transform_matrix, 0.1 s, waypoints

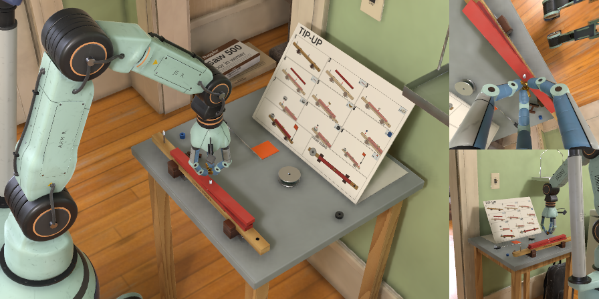R 359 87 124, 0 0 -100, -68 74 0, 11, tips 0 -11 147, 13 8 147, -12 7 147. Base. Camera 1 -1025 1274, 24 69 -68, 94 -33 0
matrix: -0.736 -0.677 0.000 0.359 -0.677 0.736 0.003 0.087 -0.002 0.003 -1.000 0.124; gripper: 0.011; thumb: 0.000 -0.011 0.147; index: 0.013 0.008 0.147; middle: -0.012 0.007 0.147
base: 0.000 0.000 0.000

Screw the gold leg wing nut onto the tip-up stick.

matrix: -0.736 -0.677 -0.001 0.359 -0.677 0.736 0.003 0.087 -0.001 0.003 -1.000 0.124; gripper: 0.000; thumb: 0.000 -0.009 0.145; index: 0.010 0.006 0.145; middle: -0.009 0.005 0.145
base: 0.000 0.001 0.000
